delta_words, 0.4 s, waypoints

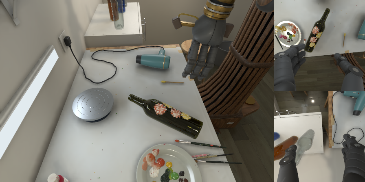R -99 202 1073, 0 100 0, 2 0 -100, 126, tips 0 -75 145, 23 74 147, 0 74 147, -23 74 147. L 162 291 383, -14 99 0, 16 2 99, 82, tips 0 52 145, 23 -47 147, 0 -47 147, -23 -47 147. Camera 516, -2 73 69, 100 3 0

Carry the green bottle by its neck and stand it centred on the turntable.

R right 0 L left 62 down 62 away 19 tipnear 5 cw 7 tipleft 2 close 7t500496500i500503500m500503500r500503500
